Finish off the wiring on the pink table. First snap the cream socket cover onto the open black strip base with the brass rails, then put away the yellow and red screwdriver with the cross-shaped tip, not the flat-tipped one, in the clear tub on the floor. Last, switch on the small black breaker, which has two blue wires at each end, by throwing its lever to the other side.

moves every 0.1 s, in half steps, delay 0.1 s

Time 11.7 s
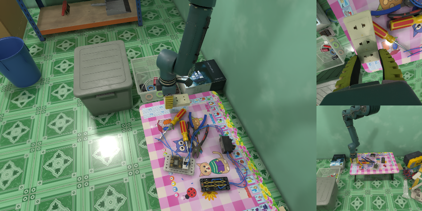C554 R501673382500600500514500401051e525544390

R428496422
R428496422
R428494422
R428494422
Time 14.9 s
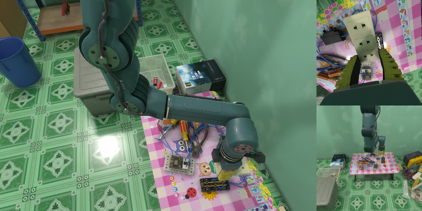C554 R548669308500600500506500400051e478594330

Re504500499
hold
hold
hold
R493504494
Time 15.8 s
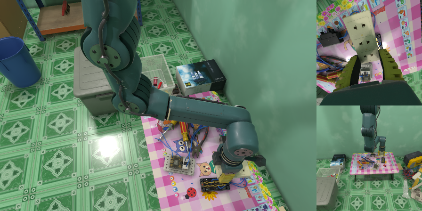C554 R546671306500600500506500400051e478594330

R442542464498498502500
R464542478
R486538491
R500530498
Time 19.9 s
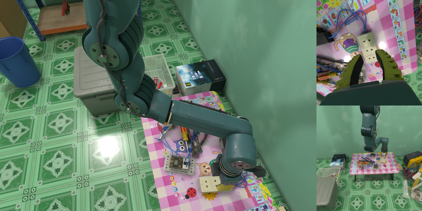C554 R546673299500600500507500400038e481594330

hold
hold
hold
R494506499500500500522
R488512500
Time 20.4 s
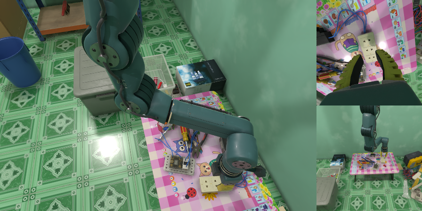C554 R546672299500600500507500400038e481594330

R480520500
R476526499
R478532497
R484534499
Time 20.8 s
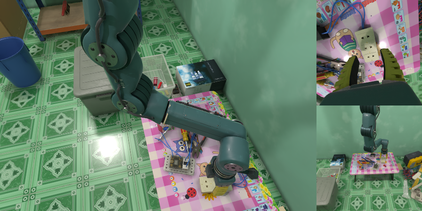C554 R542677299500600500507500400060e479594330

R494534499
R498536500
R502530500
R500522500
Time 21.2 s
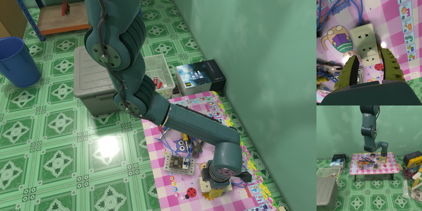C554 R540685299500600500507500400060e480594330

R500512500
hold
hold
R500500500500502500460
R500500500500502500460
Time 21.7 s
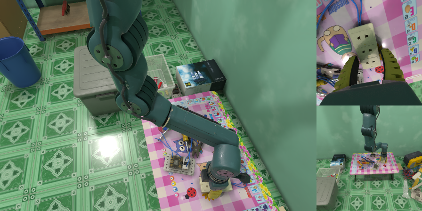C554 R540687299500600500507500400061e482595330

R500500500500500500460
R500500500500500500460
R500498500500500500490
R500494500500500500490
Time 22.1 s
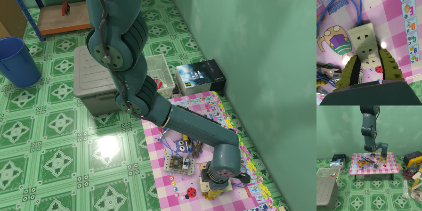C554 R540687299500600500507500400051e482594330

R500486500500500500490
R500482500500500500490
R500482500
R502488500
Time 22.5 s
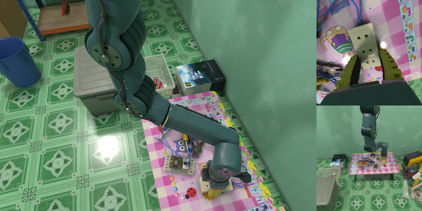C554 R540684299500600500507500400051e480594330

R500496500
hold
hold
hold
R500508500
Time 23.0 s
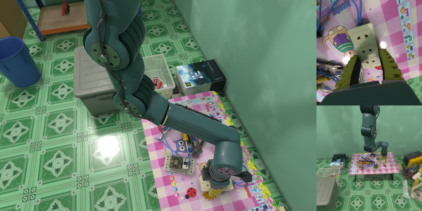C554 R540683299500600500507500400051e480594330

R500516500
R500518500
R502516500
hold
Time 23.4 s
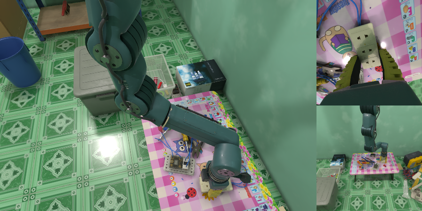C554 R540686299500600500507500400051e481594330

R500502500500500498513
hold
R498500500500500500500
R500500500
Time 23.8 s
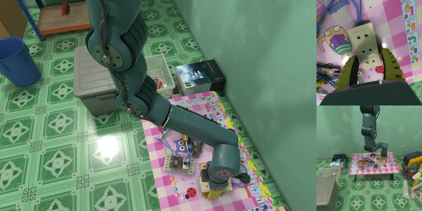C554 R540687299500600500507500400061e481594330

hold
hold
hold
R500490500
R500476500
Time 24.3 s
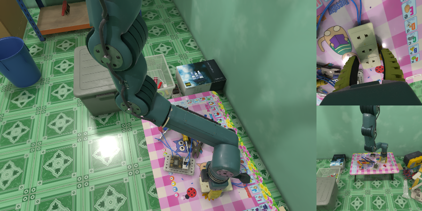C554 R540687299500600500507500400061e481594330

R498464502499494504500
R493458505498488510500
R490464508498478520500
R486478509496470528500
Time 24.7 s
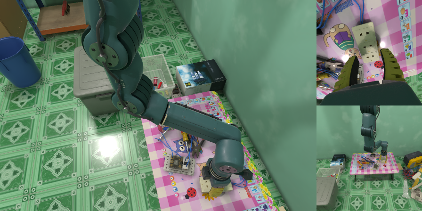C554 R540680299497600499511500401061e479594330

R484486509494466531500
R483486511489464532476
R481486510487464532500
R481484510486466530500
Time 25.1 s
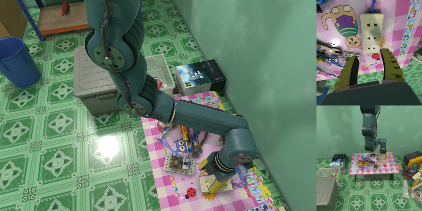C554 R536676301477597491535500406059e483594329

R481484510486466528500
R481486510484466527500
R484486509480466527500
R486486509479466524500
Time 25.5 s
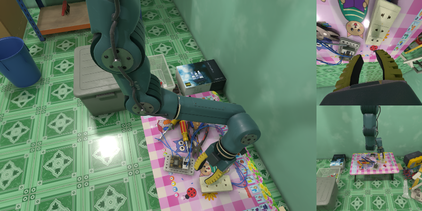C554 R532672304461588472558500419038e486594330

R486486509481468523500
R486488507482472519500
R491492504487480512500
R493496503493490507500
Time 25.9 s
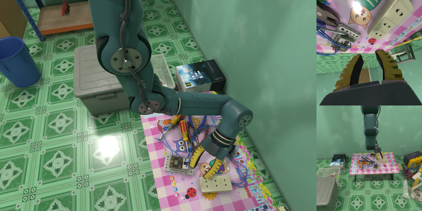C554 R529669306457575450576500435038e487594330

R496498501497496504500
hold
R500500500500500500500
hold
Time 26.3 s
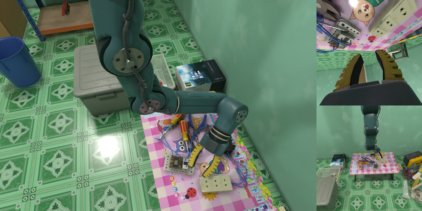C554 R528669306458572445579500439038e487594331

hold
B494500500
B482500500
B469501500
B458501499
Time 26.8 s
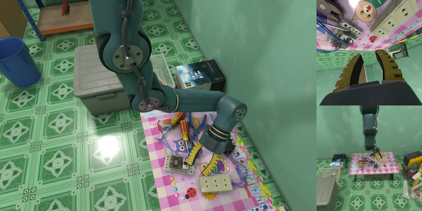C554 R527668310458572445579500439038e486594334

B448501499
B441501500
B438501500
B437502499
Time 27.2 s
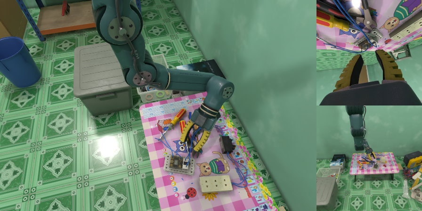C554 R522669333458572445579500439038e481594354

B439502499
B443501499
B450500500
B459500500
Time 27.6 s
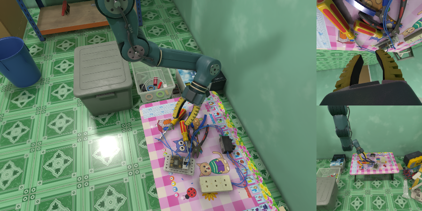C554 R516669359457572445579500439038e475594380

B471501500
B484501500
hold
hold
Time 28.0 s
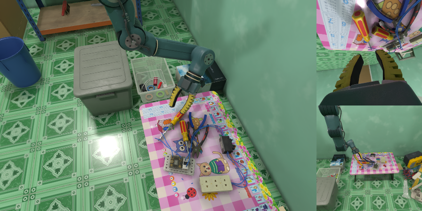C554 R513669370458572445579500439038e471594394

hold
hold
hold
hold
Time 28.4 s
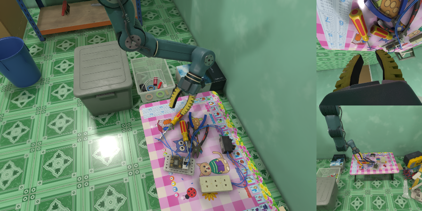C554 R513669369458572445579500439038e472594393

hold
R503508505
R507518514
R516534524
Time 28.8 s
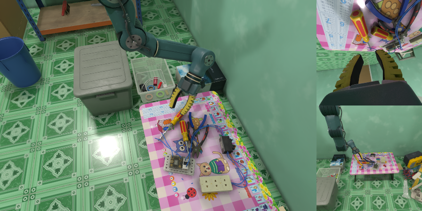C554 R513670370457572445579500439038e472594394

R520548531
R521552529
R516548522
R508542512
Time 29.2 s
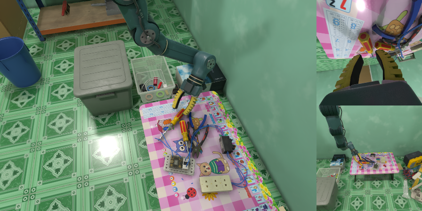C554 R517680375457571445579500439038e482593398

R503540505
R502534502
R502524502
R500514500
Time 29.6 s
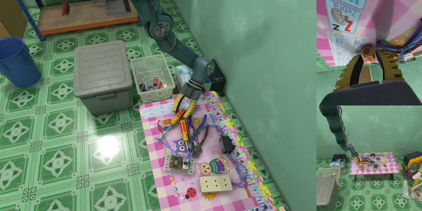C554 R518688376457572445579500439038e494590403

hold
hold
R500500500500500500462
hold
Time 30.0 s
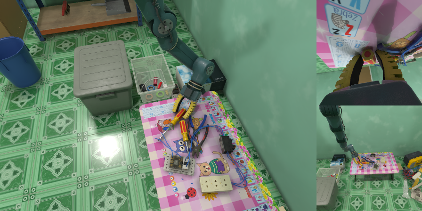C554 R518689376457572445579500439038e497589404

hold
hold
hold
R500500500
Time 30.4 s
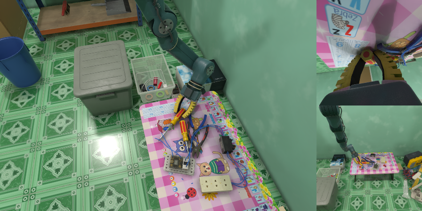C554 R518689376457572445579500439025e497589404

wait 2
R504492503
R507482507
R514480521
R524480534
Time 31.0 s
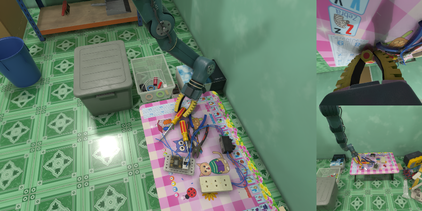C554 R519687377458572445579500439024e494590403

R533470539
R529458537
R512448519
R501442504
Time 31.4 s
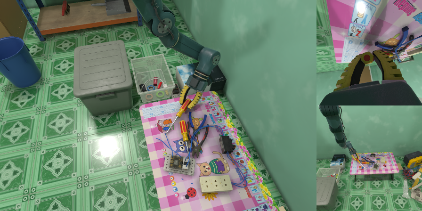C554 R525680385458572445579500439023e494589405

R498450498
R498468498
R500486500
hold
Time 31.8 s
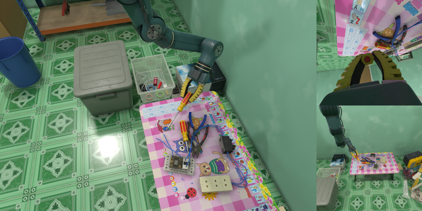C554 R525670385458572445579500439021e487592402

hold
hold
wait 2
R502500498
hold
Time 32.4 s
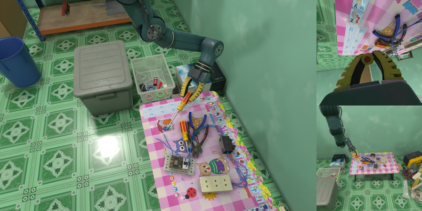C554 R525670385457572445579500439021e487592402

hold
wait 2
B496500500
B487500500
B477500500
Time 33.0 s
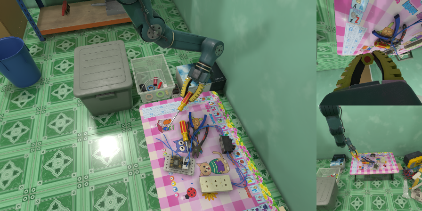C554 R525670385457572445579500439021e487592402

B467501500
B459501501
B452501501
B445501500
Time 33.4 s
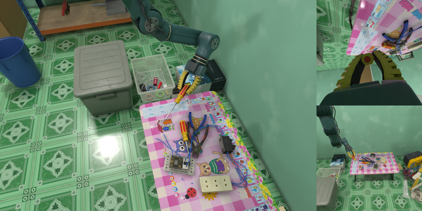C554 R522670398458572445579500439021e484592415

B440501500
B436501501
B433501501
B431502500
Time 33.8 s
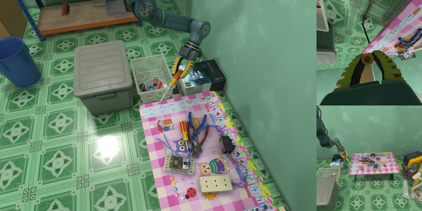C554 R516670423458572445579500439021e478592440

B431502500
B432501501
B434501501
B438501500
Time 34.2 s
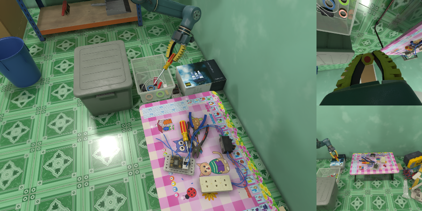C554 R509670453458572445579500439021e471592469

B444501500
B450502501
B457501501
B465500500
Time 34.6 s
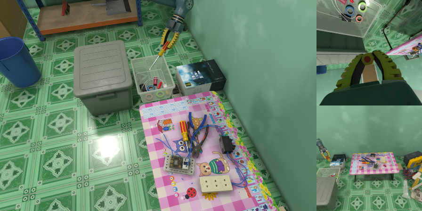C554 R503670478458572445579500439021e465592494

B473501500
B482501500
hold
hold
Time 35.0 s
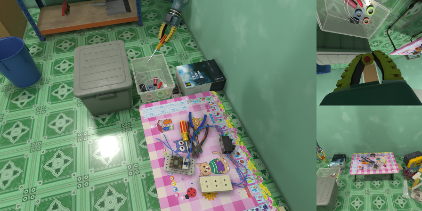C554 R500670490458572445579500439021e462592506

hold
hold
hold
hold
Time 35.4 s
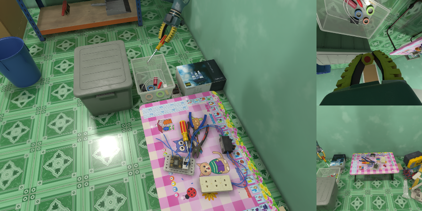C554 R500670489458572445579500439021e462592506

hold
R495502505503504496500
R485504515508508491500
R470508528513516486500
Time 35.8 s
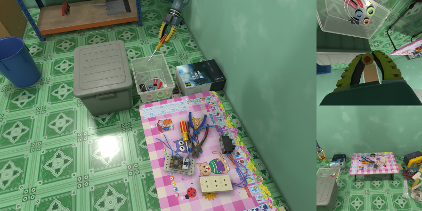C554 R500670490458573446579500438021e461592505

R457512538519524479500
R451516547524528474500
R447518550526530473500
R448520546528532471500
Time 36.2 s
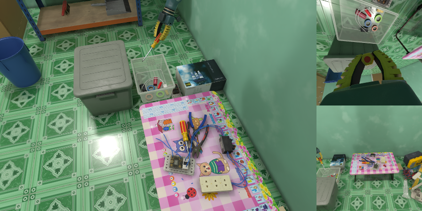C554 R492673498463585462568497427021e448594499

R451528539528530471500
R450548524527522469500
R449568510526512464500
R453584492524504464500
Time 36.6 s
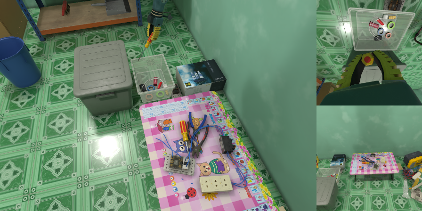C554 R481680506478597485552499414021e431592488

R462594484521502470500
R480600488514500480500
R495598497
R502586502
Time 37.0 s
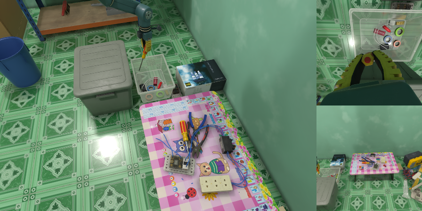C554 R473700504498600499550500413021e426591479

R502572500
R498554498
R498538498
R500528500
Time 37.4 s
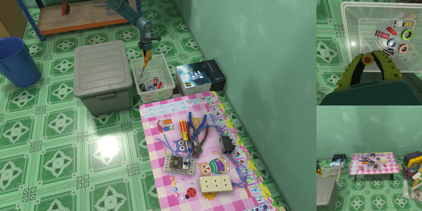C554 R473716504499600500550500413021e436595490

R500522500
R502512500
R496506497500500500526
hold
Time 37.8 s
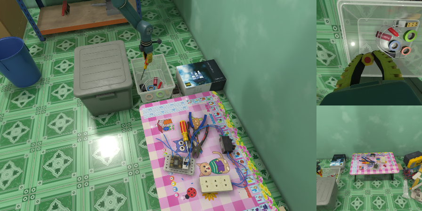C554 R474720505499600499550500413021e443595496

hold
hold
hold
hold
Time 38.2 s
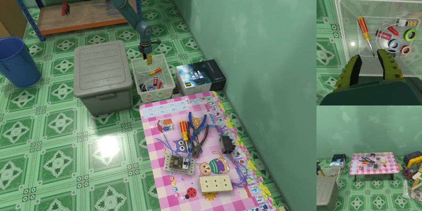C554 R473721504499600500550500413046e443595496

hold
hold
R502488500
R502470500500502500500
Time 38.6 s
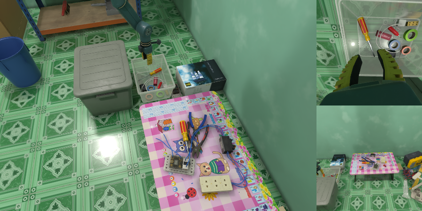C554 R473721504499600500550500413046e443595496

R498444498
R496420497500502500500
R498404500500502500500
R502396500500502500500
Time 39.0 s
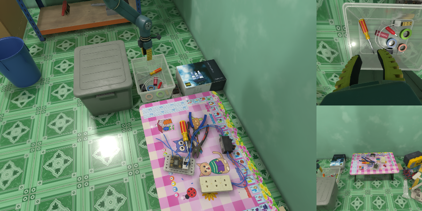C554 R473709504500600500549500413046e431593484

R512394502500502500500
R522398501500504500504
R547410500
R570428496500504502500
